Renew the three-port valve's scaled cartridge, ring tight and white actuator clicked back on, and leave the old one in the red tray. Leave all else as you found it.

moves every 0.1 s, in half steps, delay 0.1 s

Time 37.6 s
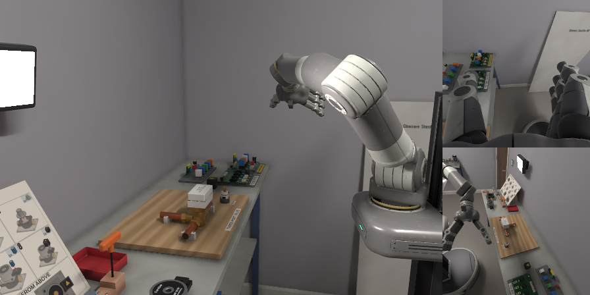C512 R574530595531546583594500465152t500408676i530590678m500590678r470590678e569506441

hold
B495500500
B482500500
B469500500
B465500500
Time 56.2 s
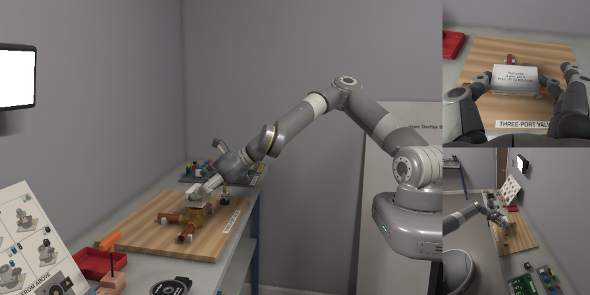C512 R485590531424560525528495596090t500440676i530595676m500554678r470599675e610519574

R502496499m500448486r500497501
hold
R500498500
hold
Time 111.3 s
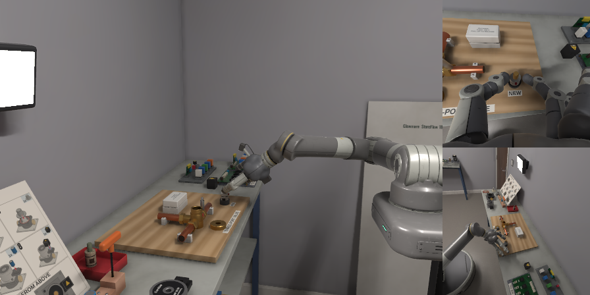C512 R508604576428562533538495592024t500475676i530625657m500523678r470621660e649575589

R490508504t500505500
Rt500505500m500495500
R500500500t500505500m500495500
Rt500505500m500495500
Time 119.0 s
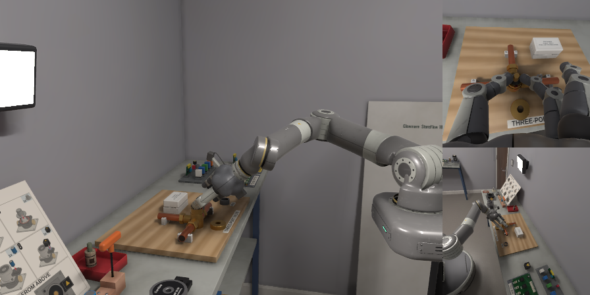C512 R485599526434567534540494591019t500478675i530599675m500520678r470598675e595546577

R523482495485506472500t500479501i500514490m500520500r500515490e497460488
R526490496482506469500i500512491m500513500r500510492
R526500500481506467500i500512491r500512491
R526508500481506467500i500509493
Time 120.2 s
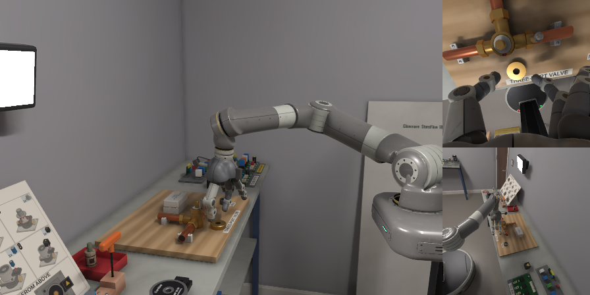C512 R500608525493600504549500587064t500455676i530622659m500543678r470624657e589540573

R500514500
R500504500499500498500
hold
R500500500
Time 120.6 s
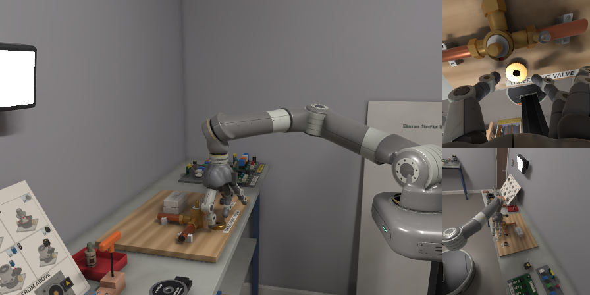C512 R500611525500600500550500587064t500455676i530622659m500543678r470624657e587542572

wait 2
R498512501t500505500m500495500
R497524502
R497522502t500505500m500495500
R498514501t500505500m500495500
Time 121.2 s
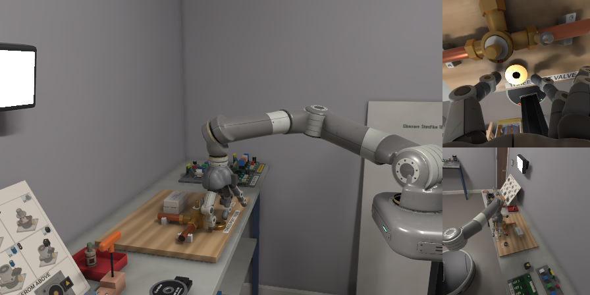C512 R499614525500600500550500587059t500458676i530622659m500540678r470624657e586544572

Rt500505500m500495500
Rt500505500m500495500
R500504500t500505500m500495500
Rt500505500m500495500
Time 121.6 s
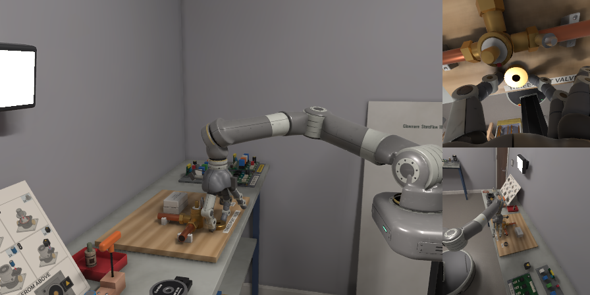C512 R499615525500600500550500587050t500462676i530622659m500535678r470624657e586544572

Rt500503499i500502498m500496499
Rt500508498i500499501m500488497r500495504
Rt500513497i500495504m500480495r500493506
R502500499t500514496i500492506m500479494r500493506
R500488500t500514496i500491507r500492506e500498500
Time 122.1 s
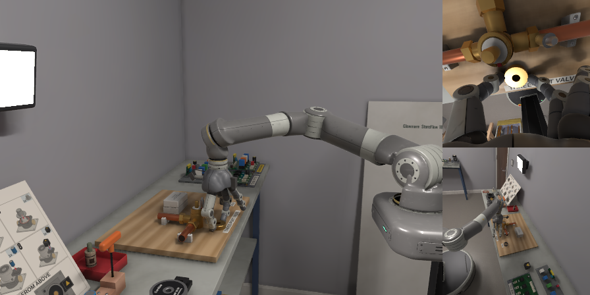C512 R499615525500600500550500587045t500464676i530619662m500533677r470620661e586545572

R500472500t500515496i500492506m500480494r500492506e501488497
R498452501i500492505r500492506e500472493
R496436500t500514497i500493505r500492505e500460488
R493428500i500494504r500492505e498456485
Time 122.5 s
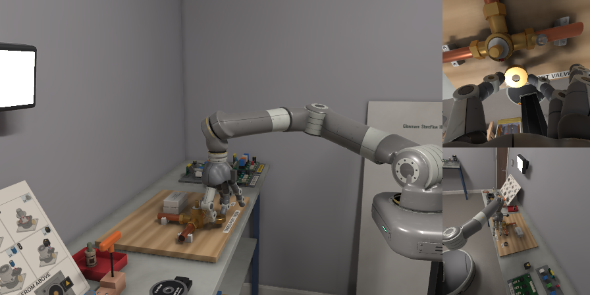C512 R498606525500600500550500587045t500465675i530608670m500533677r470610669e586539571

R491432501i500494503r500492505e495458482
R491446501i500499500r500492504e495468484
R494464502i500499500
R496482500i500496502r500496502
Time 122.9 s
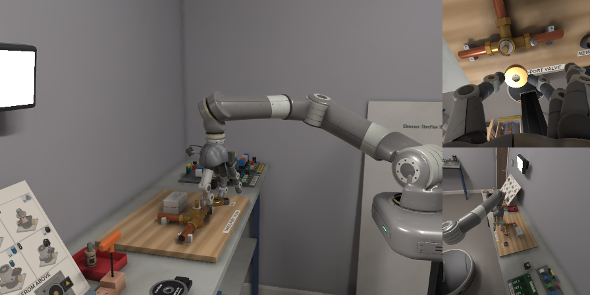C512 R497595525500600500550500587045t500465676i530604672m500533677r470601674e586533568

R498492501r500495502
hold
R500500500i500496502
hold
hold
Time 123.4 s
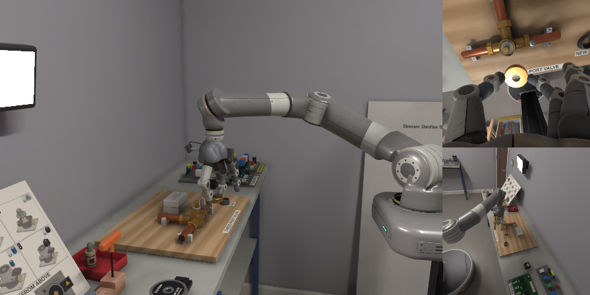C512 R496593526500600500550500587045t500465676i530598675m500533677r470595676e586531567

R484496501500502500500
R466490503500504500500
R445486507500508500500
R436488507500510500500e452506462
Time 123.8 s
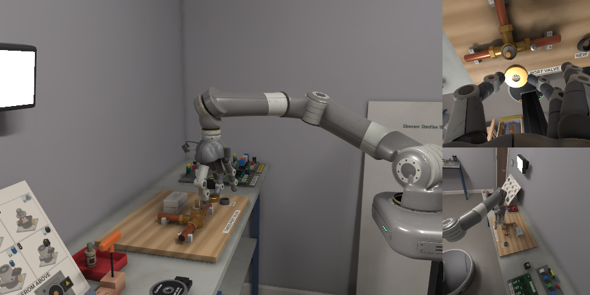C512 R493592526500600500551500586045t500465676i530597676m500533677r470595676e583531565

R450504503e461518473
R471524502501504502500
R489532502
R498530501
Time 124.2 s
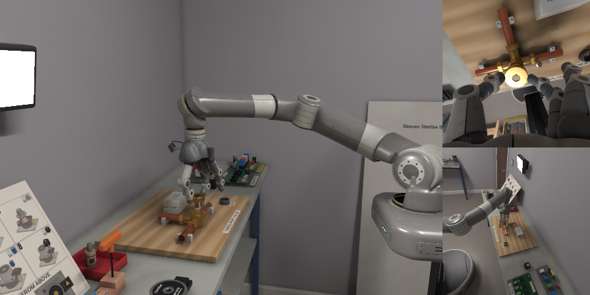C512 R482594527500600500556500583045t500465676i530597676m500533677r470595676e574535559

R500524500
R500518500
R501514502
R501510502
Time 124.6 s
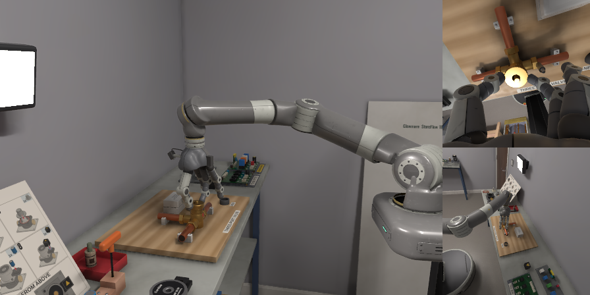C512 R482600527500600500556500583045t500465676i530597676m500533677r470595676e575537560

R500506500
R500502500
hold
hold
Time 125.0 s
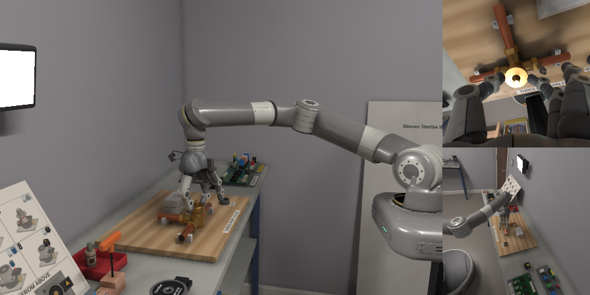C512 R482601527500600500556500583044t500465676i530597676m500533677r470595676e575537560

R500502500500514500500e497500499
R500502500500532500500
R500502500500558500500
R500502500500582500500e504464488
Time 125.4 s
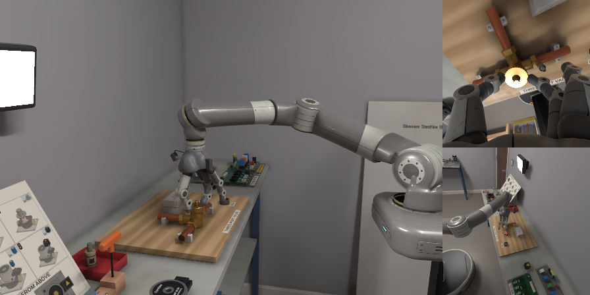C512 R482601527500600500569500572044t500465676i530597676m500533677r470595676e575536560

R498502501500590500500
R498502501500590500500
R500502500500592500500e505462482
R500502500498592501500
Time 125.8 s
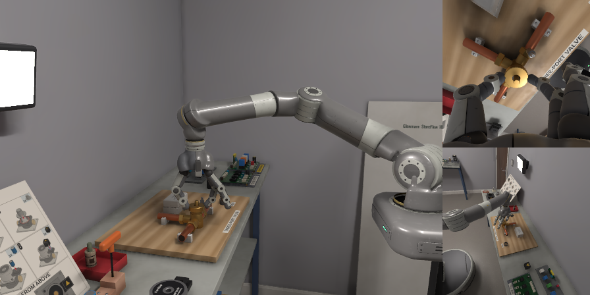C512 R482601527500600500600500502044t500465676i530597676m500533677r470595676e576525556

R501502502498592501500
R501502502500592500500e501464476
R500502500502592499500
R501502502500592500500
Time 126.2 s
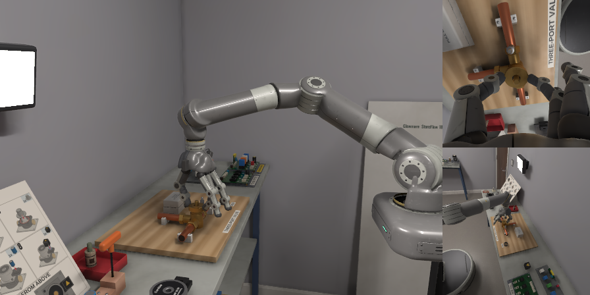C512 R482601527500600500576500436044t500465676i530597676m500533677r470595676e577516550

R501502502500592500500e501470476
R500502500500588500500
R500502500500574500500e499490491
R503502501500556500500e500506507
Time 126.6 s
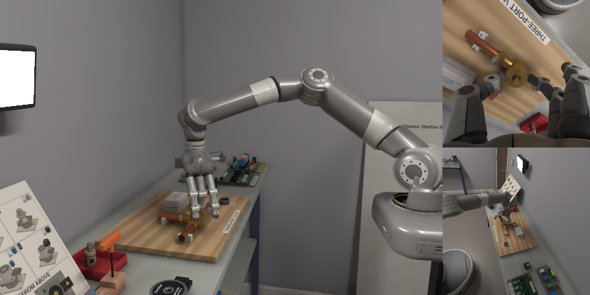C512 R482601527500600500527500404044t500465676i530597676m500533677r470595676e577511545

R501502502500532500500
hold
hold
Rt500510497i500499500m500484496e498510508
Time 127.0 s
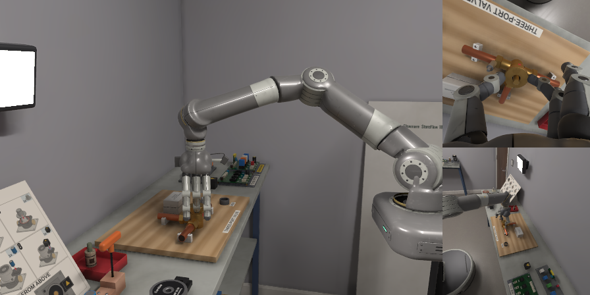C512 R482601527500600500507500400044t500465676i530597676m500533677r470595676e577511546

R500500500500496500500t500503499m500494499e500516514
R500498500500482500500t500499500i500501500m500501500e500520519
R501496502500464500500t500498500i500501500m500502500
R500494500500434500500t500497500m500503500e498528523
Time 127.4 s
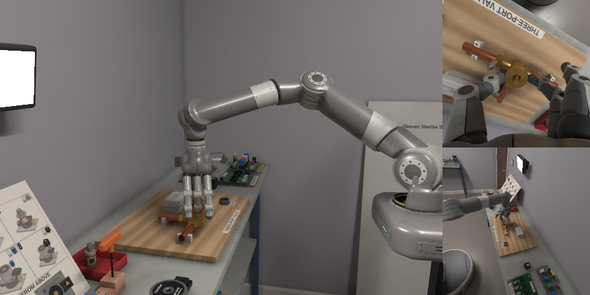C512 R482601527500600500516500401047t500464676i530597676m500535678r470595676e577514549

R502494499500408500500t500496500m500504500
R500496500500396500500t500495500i500513492m500504500r500514493e497544528
R499496498500394500500i500520487r500520489
R500496500500396500500t500497500i500520487r500522486e494546525
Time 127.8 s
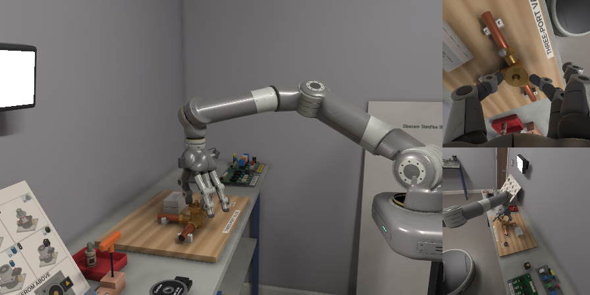C512 R482600527500600500576500435055t500460676i530603673m500538678r470601673e577522554

R500496500500394500500i500516489r500515489
R500498500500396500500i500510492r500511491e493550519
R499500498500396500500r500507494
R500500500500396500500r500505496e492552514
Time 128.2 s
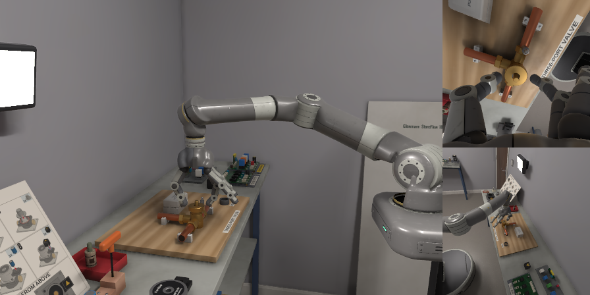C512 R482599527500600499598500521058t500458676i530623659m500539678r470622659e575535560

R500500500501396502500i500502498
R500502500501404502500i500501499e488548508
R500500500500414500500
R500500500500412500500
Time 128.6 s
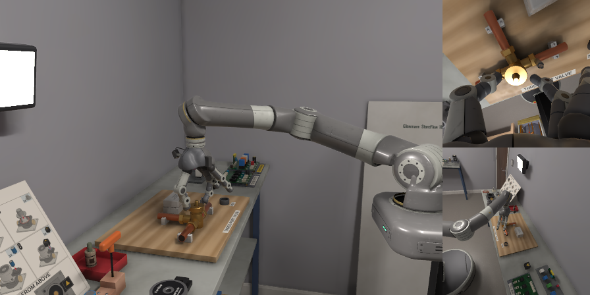C512 R482599527500600500557500582058t500458676i530624657m500539678r470625657e573546562

R502500499500404500500
R501502497500398500500e490548499
R499500498500396500500e488554496
R500500500500396500500
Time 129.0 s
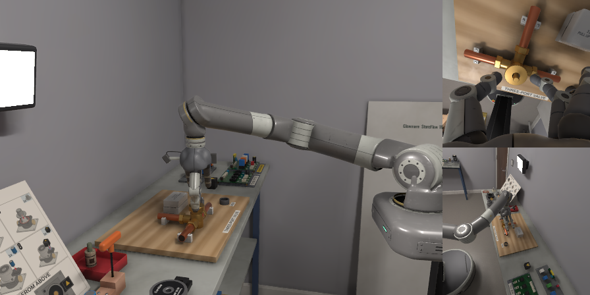C512 R482599527500600499492501600058t500458676i530624657m500539678r470625657e572552562

R500500500502396499500e486546490
R502500499501396502500
R499502498500396500500e486548485
R500502500502396499500
